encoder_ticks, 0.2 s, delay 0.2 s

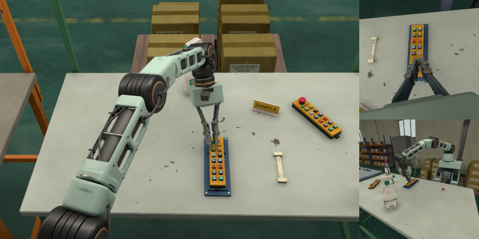R joints 16 74 -13 42 -6 89 -37, 531 -284 67, -49 -13 -86, -26 97 0, 9. Torso joints 321. Base. Camera -329 -241 1085, 68 5 -73, 4 -100 -3
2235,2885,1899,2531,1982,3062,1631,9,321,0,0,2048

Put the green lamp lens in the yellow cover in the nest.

2235,2897,1899,2524,1980,3062,1628,7,321,0,0,2048
